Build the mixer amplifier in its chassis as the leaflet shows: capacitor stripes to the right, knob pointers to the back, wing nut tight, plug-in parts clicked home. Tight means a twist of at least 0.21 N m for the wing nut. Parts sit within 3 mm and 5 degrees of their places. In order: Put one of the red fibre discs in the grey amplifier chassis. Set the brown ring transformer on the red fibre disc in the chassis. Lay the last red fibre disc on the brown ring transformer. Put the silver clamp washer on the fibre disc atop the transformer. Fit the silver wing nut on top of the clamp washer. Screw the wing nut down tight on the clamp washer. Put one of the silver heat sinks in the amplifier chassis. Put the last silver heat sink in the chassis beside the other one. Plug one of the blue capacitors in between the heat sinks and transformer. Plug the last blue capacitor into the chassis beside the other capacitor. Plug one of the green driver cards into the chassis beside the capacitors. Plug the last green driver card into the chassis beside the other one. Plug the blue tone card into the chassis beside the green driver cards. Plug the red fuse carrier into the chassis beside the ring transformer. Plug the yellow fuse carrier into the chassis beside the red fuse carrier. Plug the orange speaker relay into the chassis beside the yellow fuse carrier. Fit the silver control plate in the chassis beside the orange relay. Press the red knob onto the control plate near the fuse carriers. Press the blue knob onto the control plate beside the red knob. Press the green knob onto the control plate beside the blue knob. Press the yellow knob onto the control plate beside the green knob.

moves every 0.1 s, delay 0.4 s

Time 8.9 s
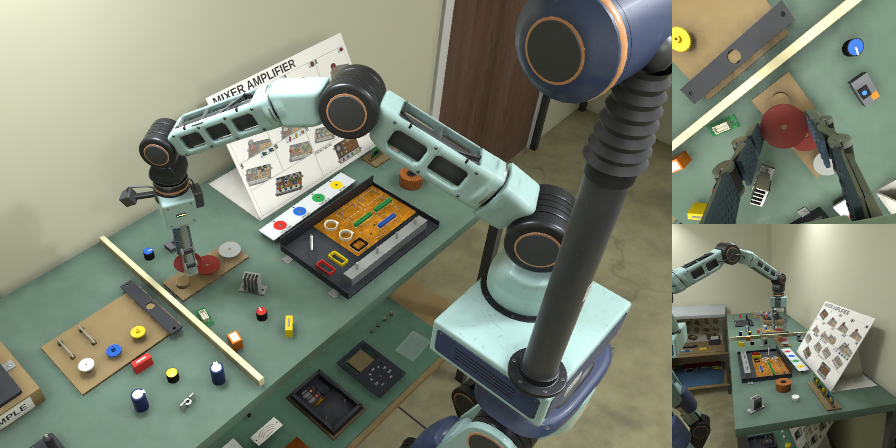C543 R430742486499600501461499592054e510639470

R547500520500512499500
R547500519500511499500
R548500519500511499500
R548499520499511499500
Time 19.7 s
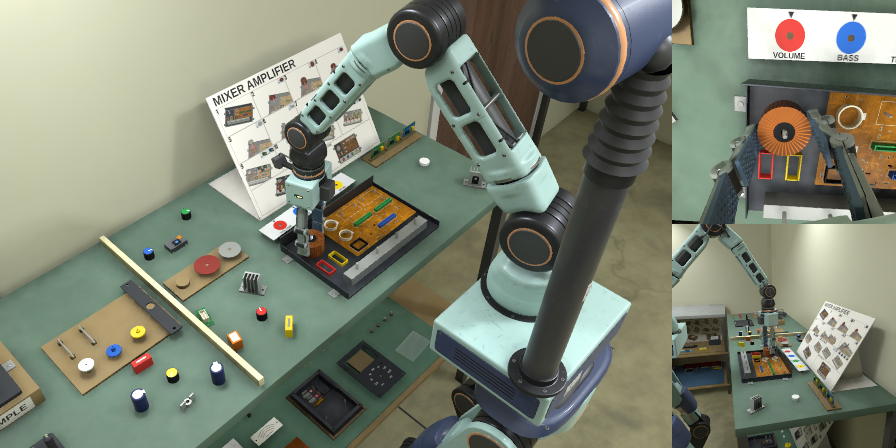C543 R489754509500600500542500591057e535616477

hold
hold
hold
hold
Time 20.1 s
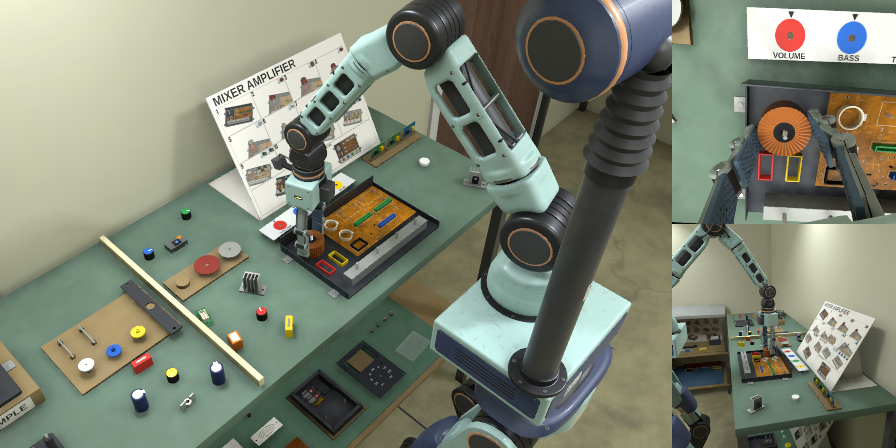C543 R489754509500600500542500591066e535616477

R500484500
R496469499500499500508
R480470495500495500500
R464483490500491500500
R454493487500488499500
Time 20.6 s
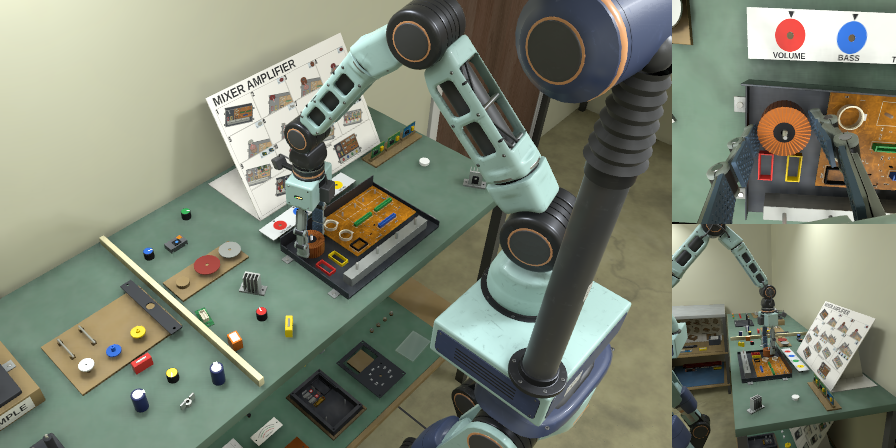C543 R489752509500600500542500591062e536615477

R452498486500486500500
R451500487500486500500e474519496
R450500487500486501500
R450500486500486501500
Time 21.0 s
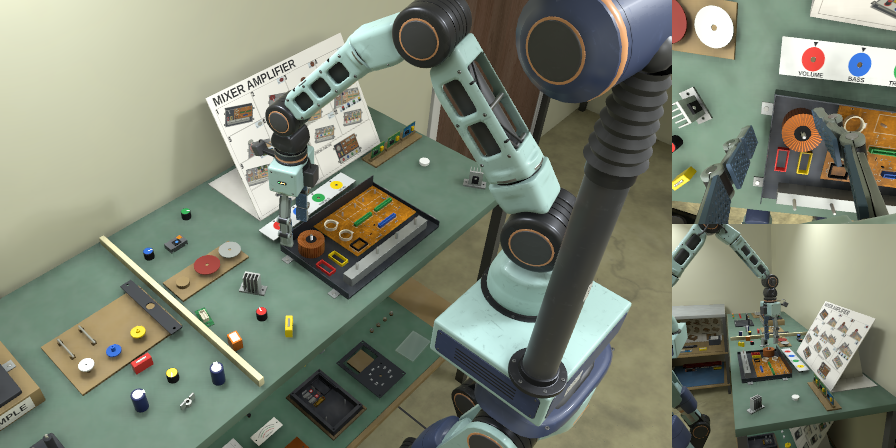C543 R479742507500600500533500594070e536613474

R451501487500486501500
R452504487500486501500
R456509487501487501500
R469518491501492501500
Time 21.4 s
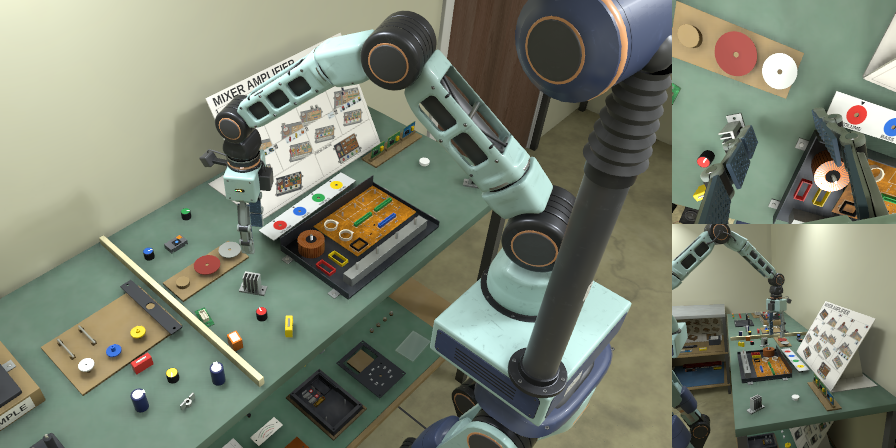C543 R457742501501600500511500599070e525622473

R485524496500497501500
R495517500
hold
hold
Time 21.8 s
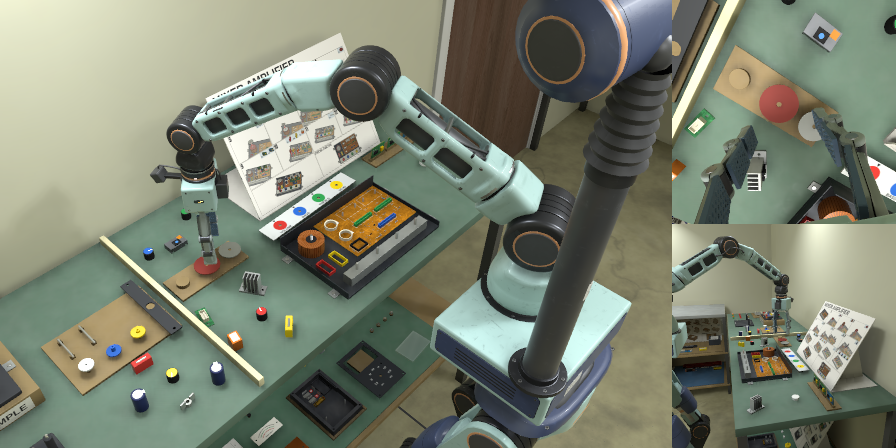C543 R436747495501600500491500600070e511639472

hold
R500510500
R500517500
R501514500
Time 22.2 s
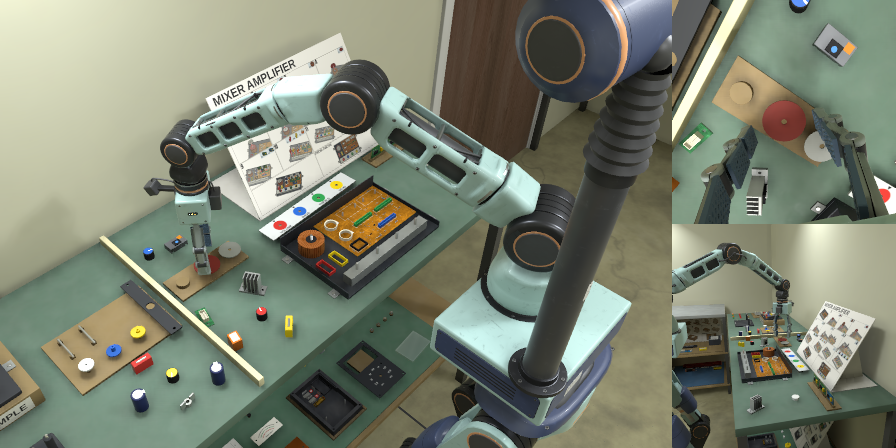C543 R435751495500600500490500600070e510641473

R500504500
hold
R500500500500500500460
R500500500500500500460
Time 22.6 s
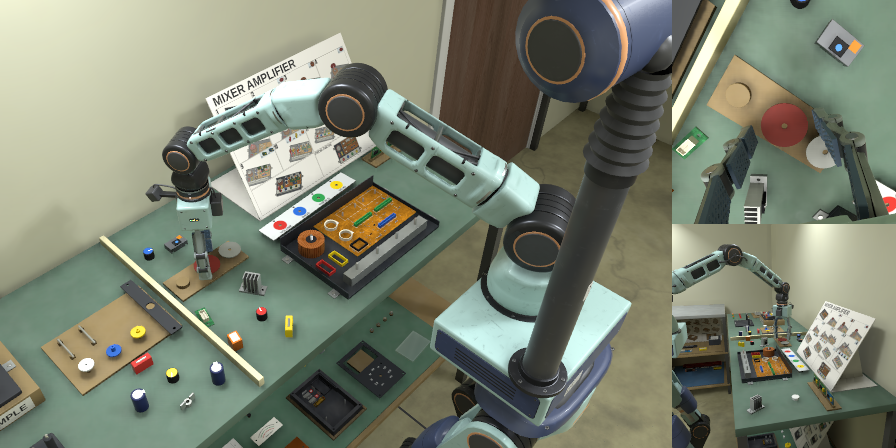C543 R435756495500600500490500600070e509644473

R500500500500500500460
R500500500500500500460
R500500500500500500490
R500500500500500500490
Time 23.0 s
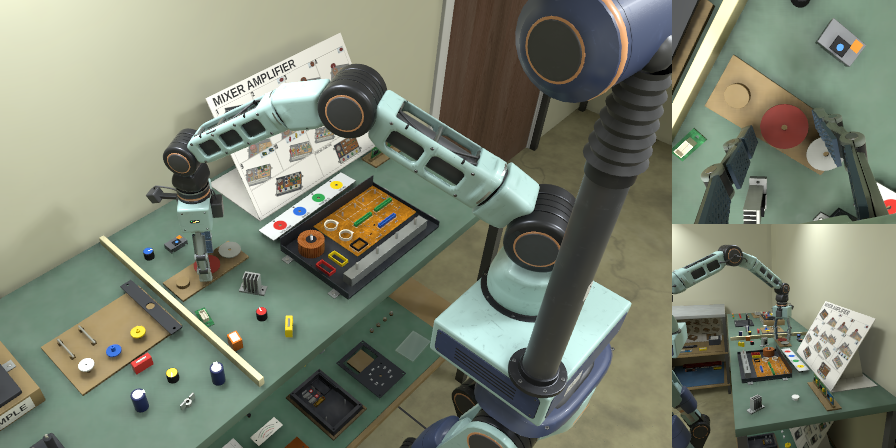C543 R435756495500600500490500600068e509644473

R500500500500500500490
hold
hold
hold
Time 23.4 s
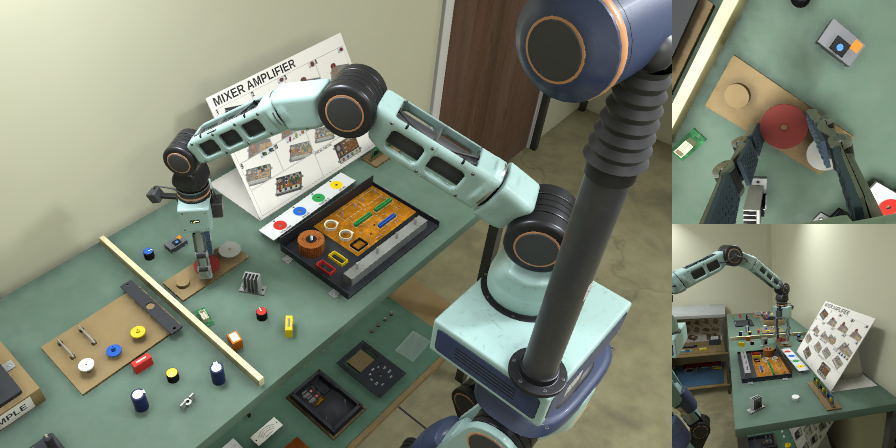C543 R435756495500600500490500600054e509644473

hold
R500484500
R502468500
R514463504500501500500
R528472507500503499500
R538484511500504500500
R545495513500504499500
R549500514499504499500
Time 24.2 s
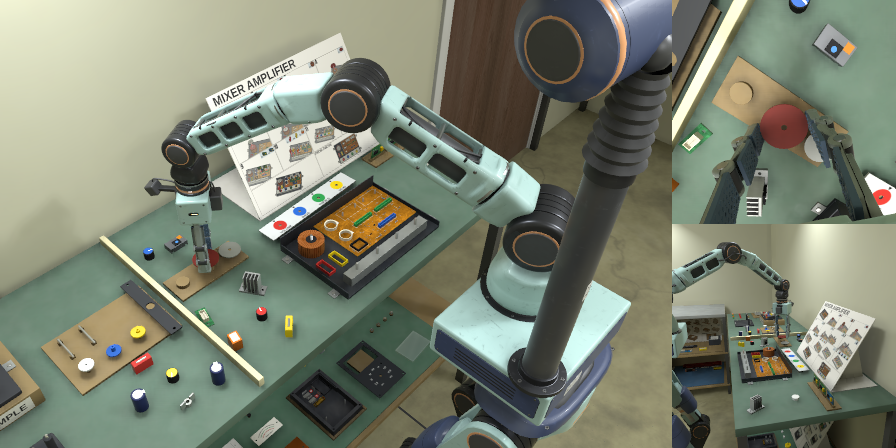C543 R435749495499600500490500600054e511640473

R548500513499504499500
R548500513500505499500
R548500513500505499500
R548500514500504499500
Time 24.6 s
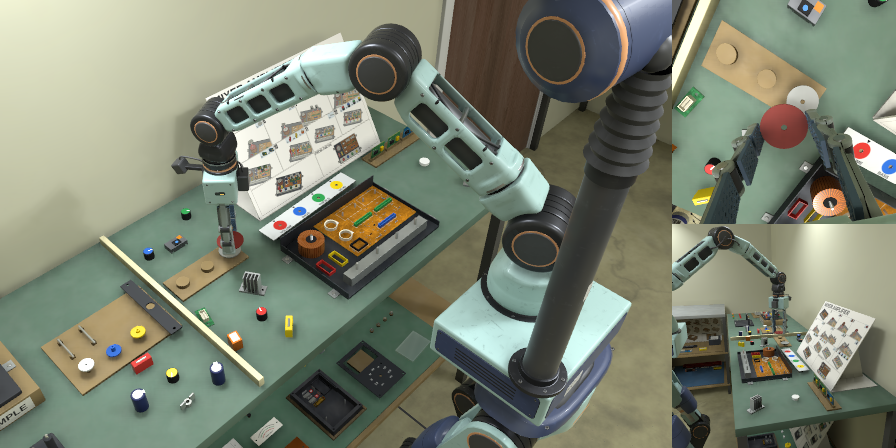C543 R451741499499600501495499600054e522625473

R547501513500504499500
R537506510500504499500
R525510507
R512508504
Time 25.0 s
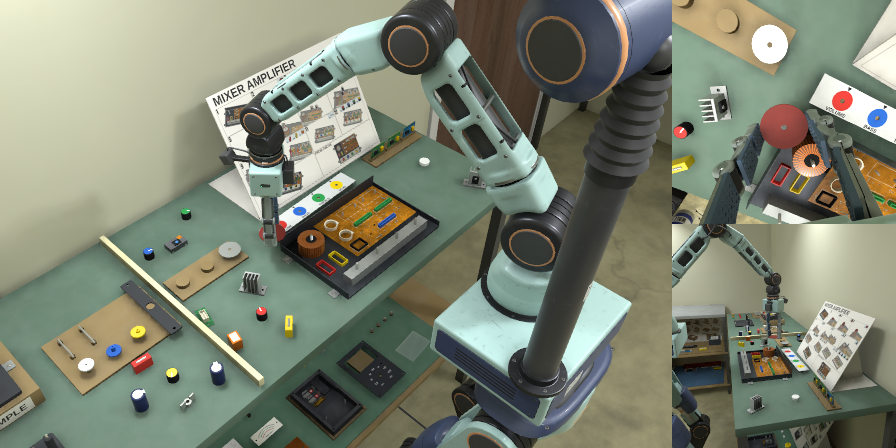C543 R472741505499600500503500600054e534615474

R504503501500500500500
hold
hold
R500504500
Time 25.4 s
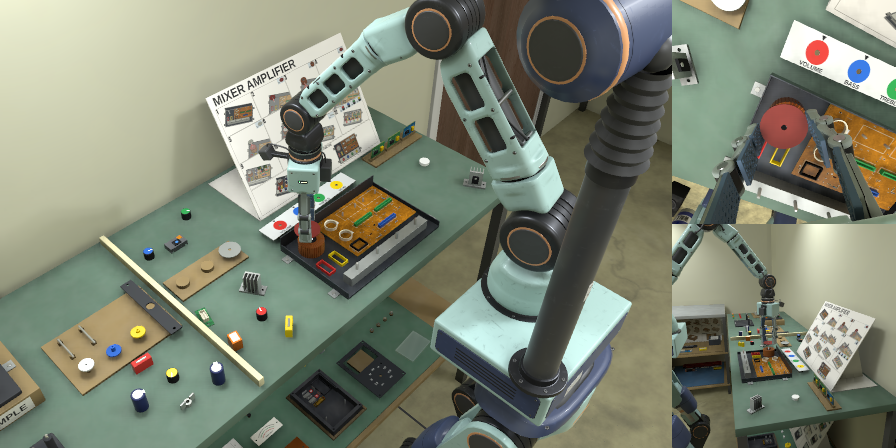C543 R488743509500600500507500600054e541611476

R500507500
R500509500
R500508500
R500508500
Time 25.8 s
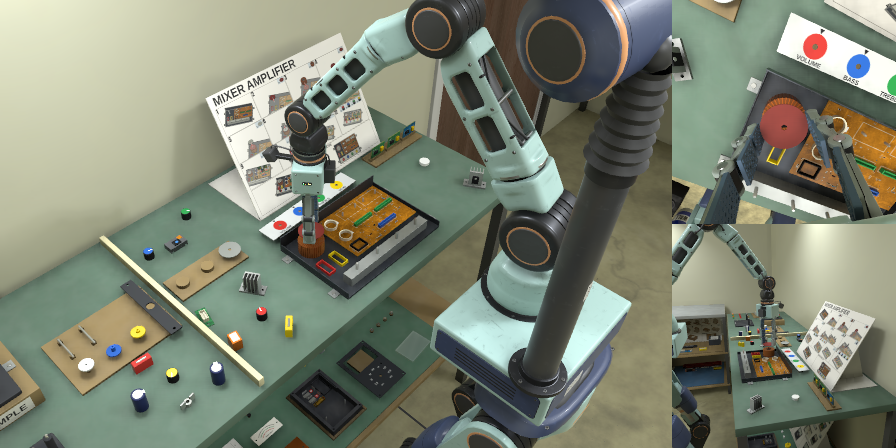C543 R490744509500600500507500600054e541611476

R500507500
R500505500
hold
hold
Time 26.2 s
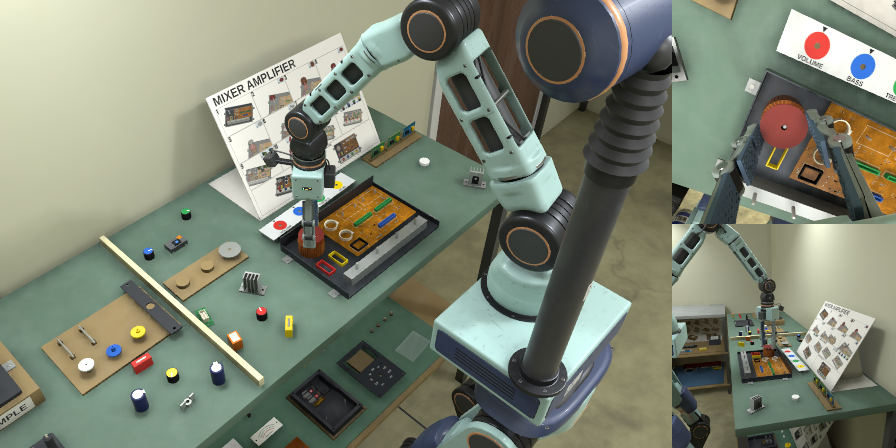C543 R490748509500600500507500600054e540613477

R500499500500500500510
R500499500500500500506
R500500500
hold
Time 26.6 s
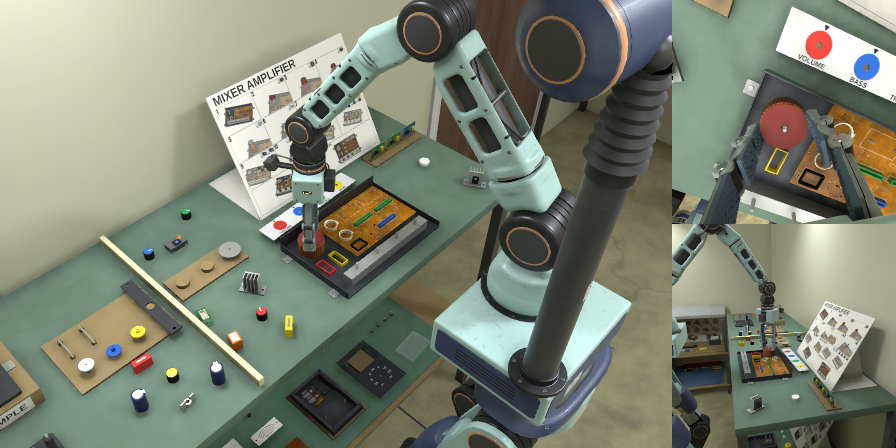C543 R490750509500600500507500600054e539614478

hold
hold
R496485500
R490473499
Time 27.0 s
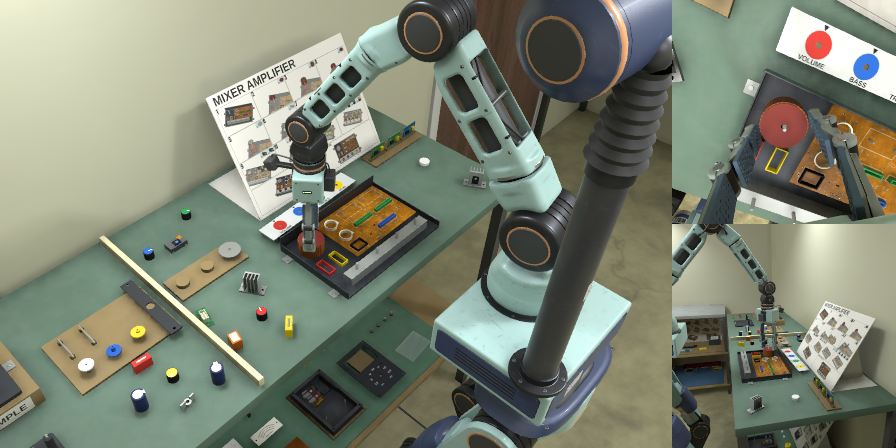C543 R490749509500600500507500600060e539613478

R475478497
R460490497
R452497496
R453499496
R452500496
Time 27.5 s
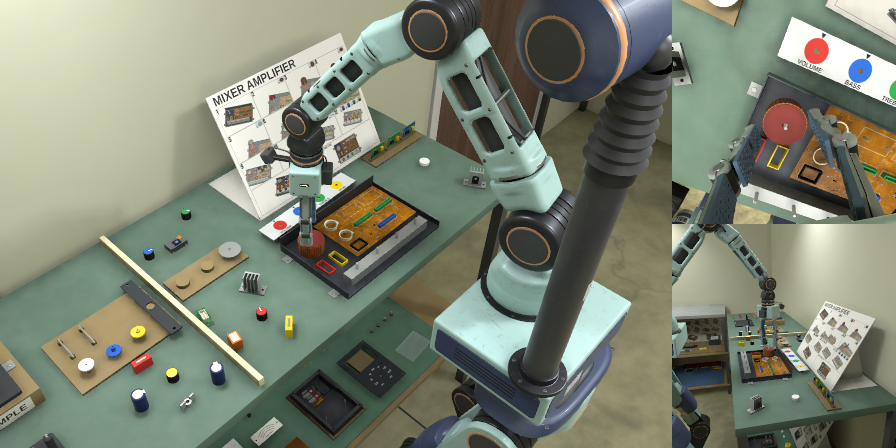C543 R488743509500600500507500600060e541611476

R453502496
R454507496
R460514496
R474521498
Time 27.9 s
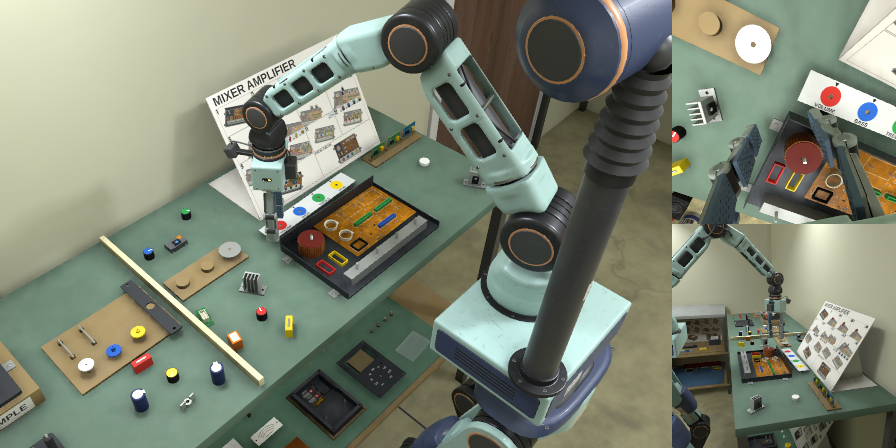C543 R468741508500600500507500600060e531618476

R488524499500501501500
R496517500
hold
hold
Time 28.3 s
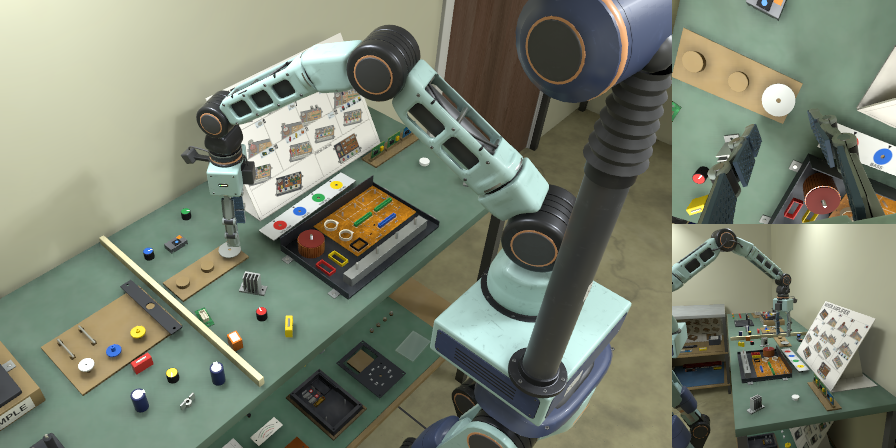C543 R448744506501600500507500600060e519631477

hold
R500510500
R500517500
R500513501
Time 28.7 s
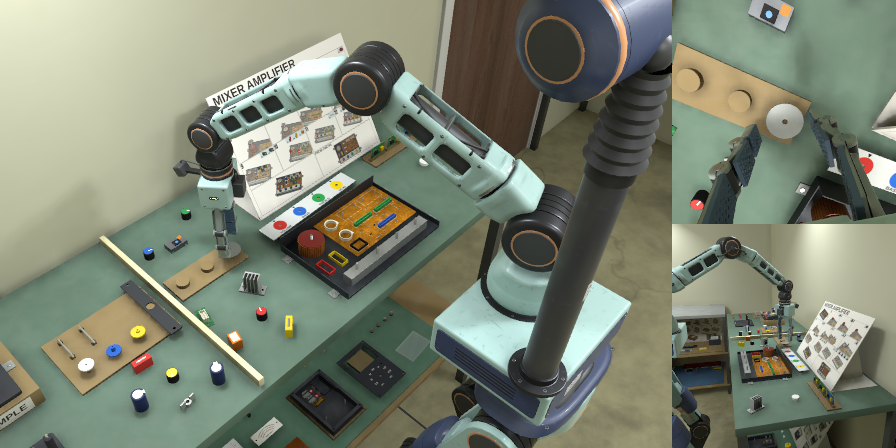C543 R445751506500600500508500600060e515636477

R500504501
hold
R500500500500499500460
R500500500500499500460
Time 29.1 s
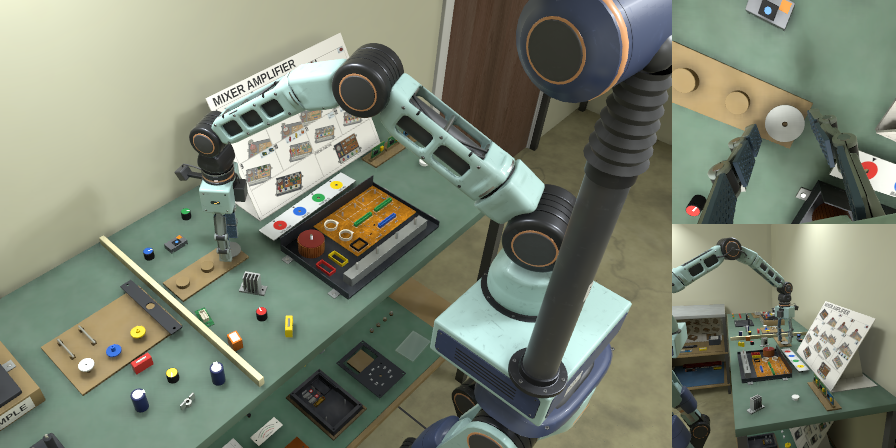C543 R445755506500600500508500600060e514638478

R500500500500500500460
R500500499500500500460
R500500499500500500490
R500500500500500500490
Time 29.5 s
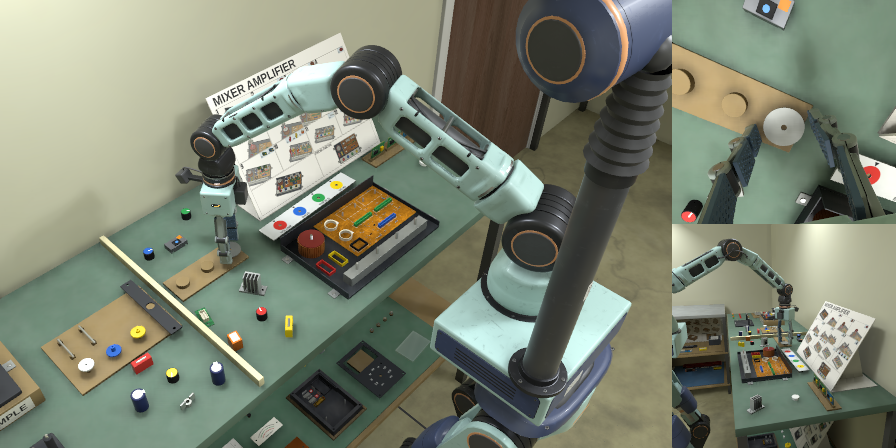C543 R445756506500600500508500600059e514638478

R500500500500500500490
hold
hold
hold
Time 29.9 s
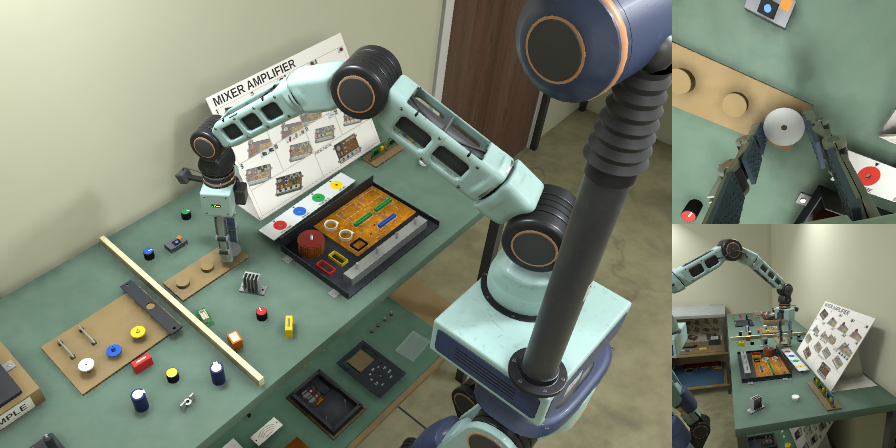C543 R445756506500600500508500600046e514638478

hold
R500484500
R502468501
R514465502
R527472502
R538484503
R546494504
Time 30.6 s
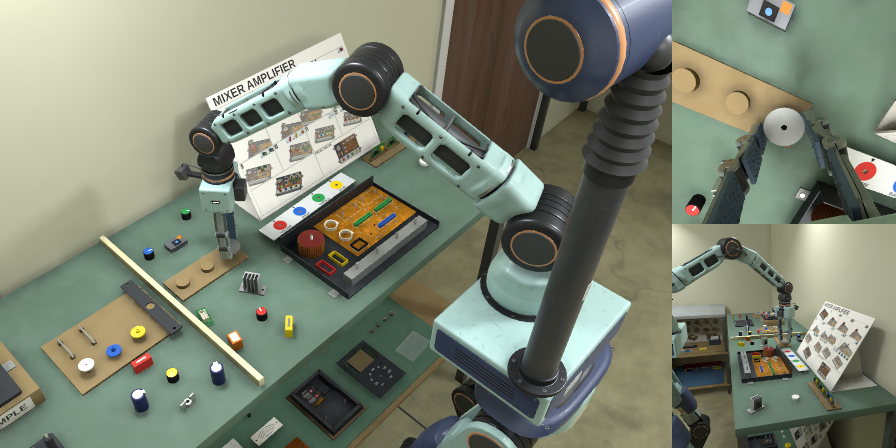C543 R445751506500600500508500600046e515637478

R549500504
R550500504
R549500504
R547501504
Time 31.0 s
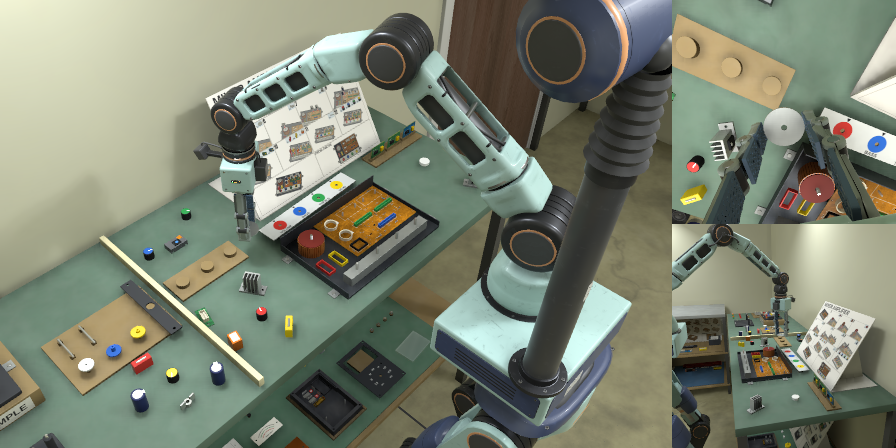C543 R459741507499600500508500600046e525624476

R536506503
R524510502
R512508501
R503502500
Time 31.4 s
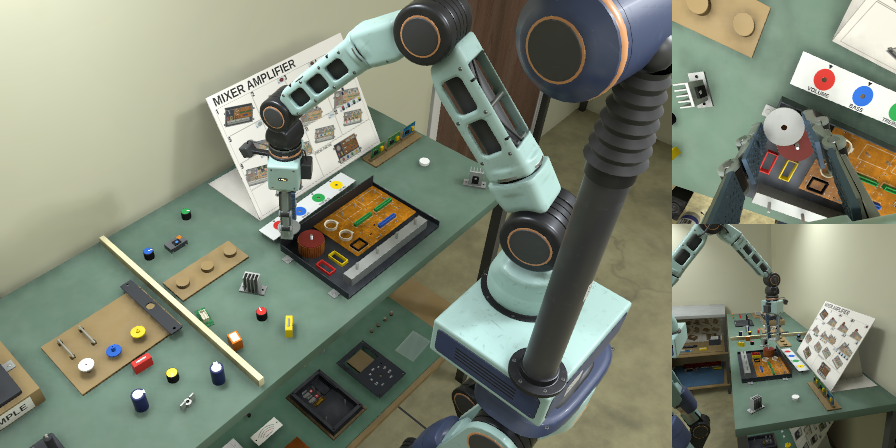C543 R481741509499600500508500600046e537614476

hold
hold
R500504500
R500508501
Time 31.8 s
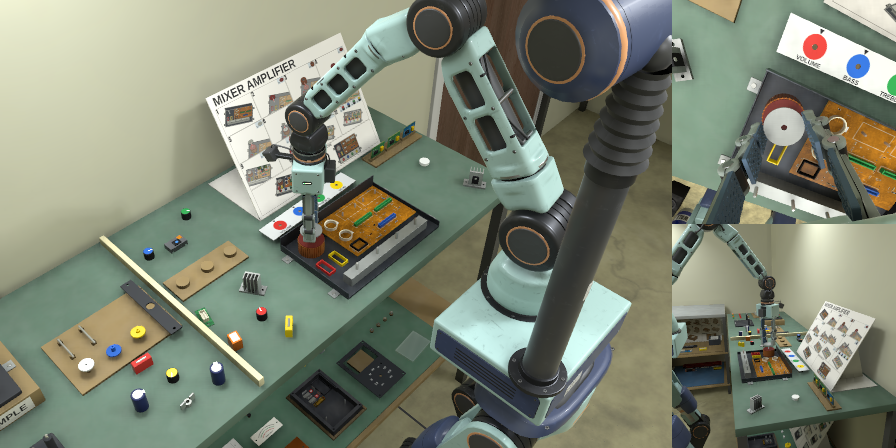C543 R490744509500600500508500600046e542611477

R500509501
R500508500
R500506500
R500505500
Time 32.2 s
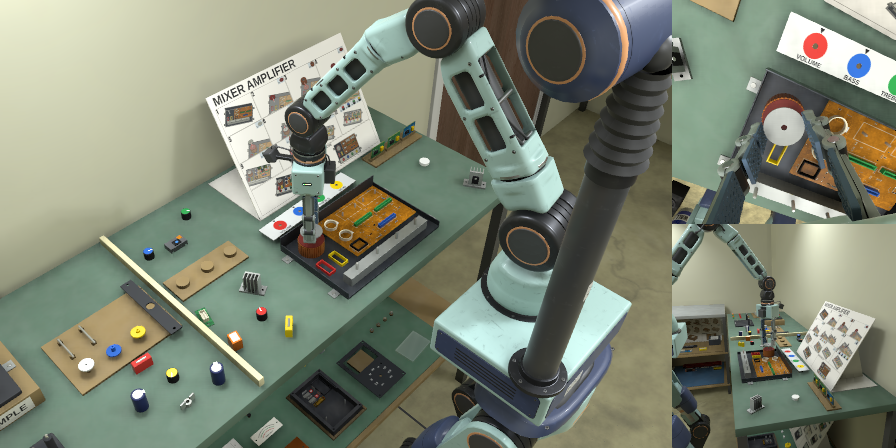C543 R490746509500600500508500600046e541612477

R500503500
hold
hold
R500500500500500500510
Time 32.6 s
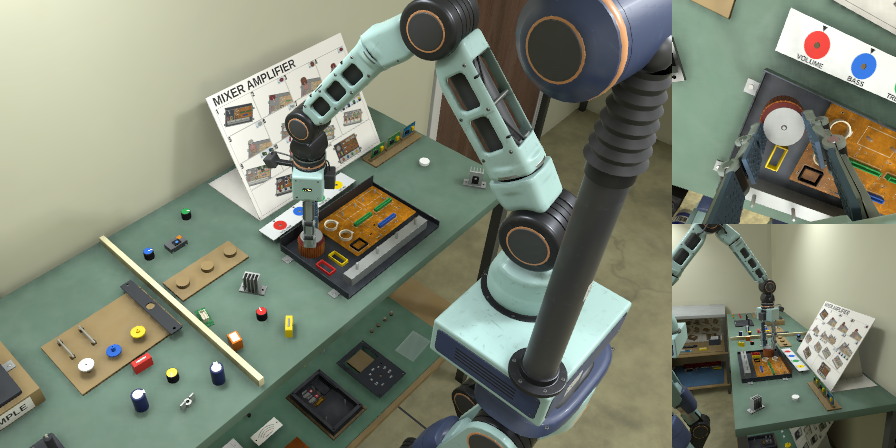C543 R490749510500600500508500600046e539613478

R500500500500500500506
hold
hold
hold
hold
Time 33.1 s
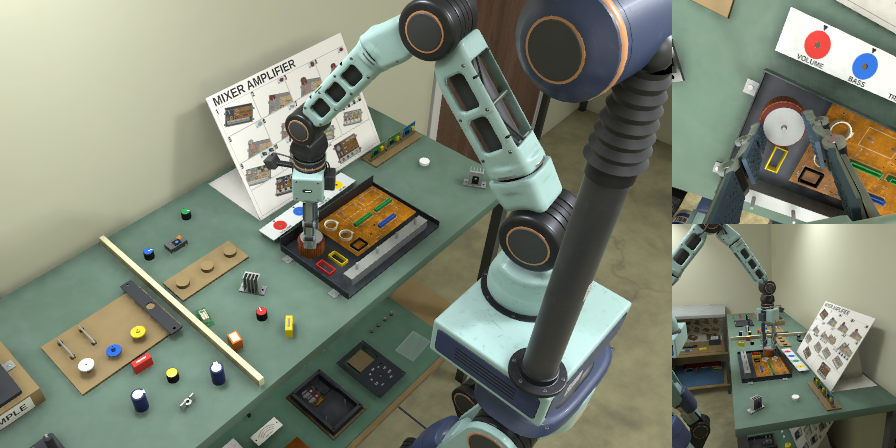C543 R490749509500600500508500600047e539613478

R497484495
R493471488500501500494
R485476472500504500500
R479492459500507500500
R474499453500508500500
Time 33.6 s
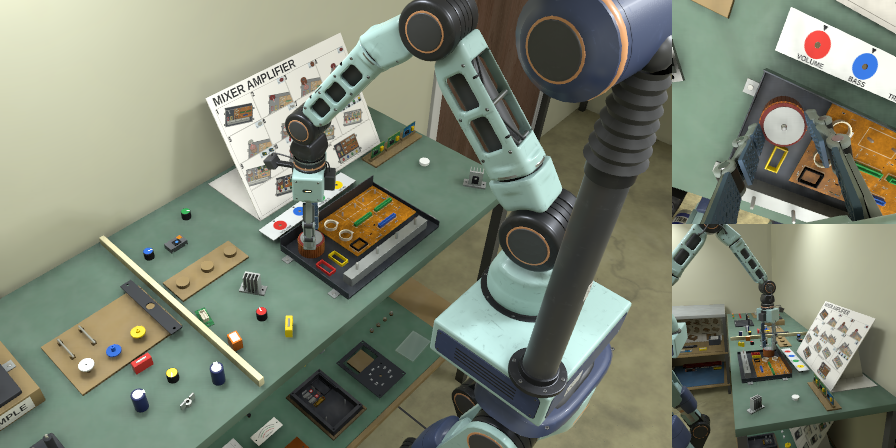C543 R490748509500600500508500600052e539613478

R475500453500508500500
R474500452499508500500
R474500453499508500500
R475500454500508500500e486505476
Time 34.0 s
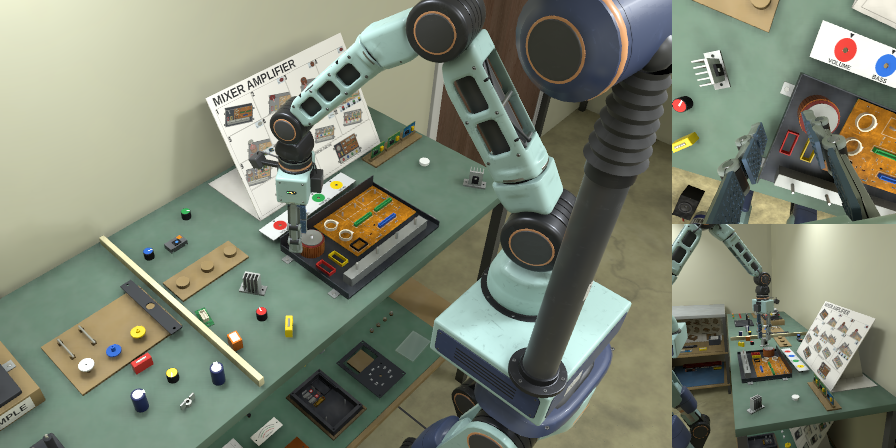C543 R481740493500600500517500599046e539609468

R475500453500508500500e486506475
R474500452500507501500e486507477
R475500453499507501500e486508478
R475500453499508501500e486510478
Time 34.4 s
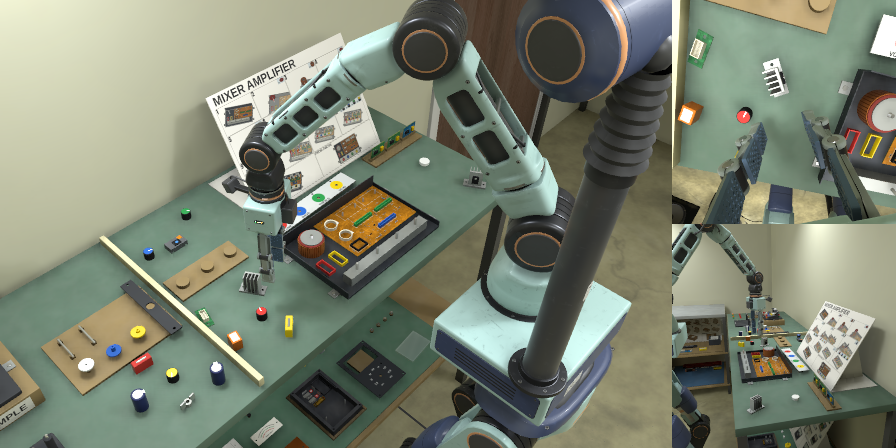C543 R471740475500600500527500596046e534610461

R475500452500508500500
R475500453500508500500
R474500453499508501500
R475500454499508501500
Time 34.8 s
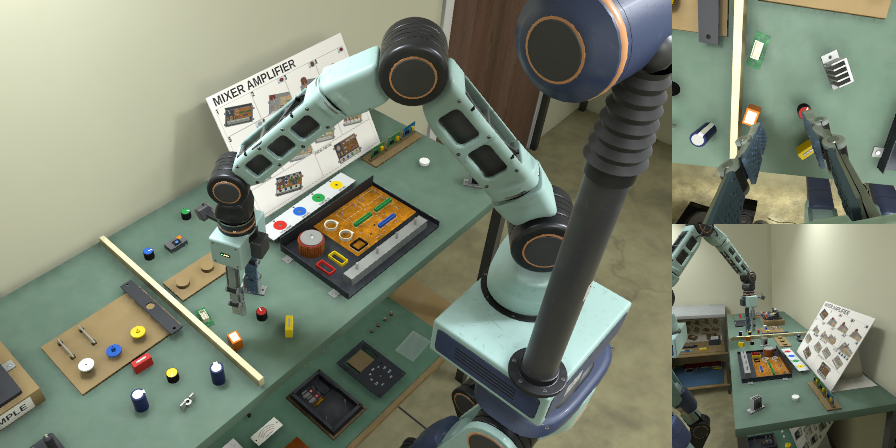C543 R460740454500600500538500592046e528613450

R475501454500508501500
R476507455500507501500
R478514459500506500500
R486524473
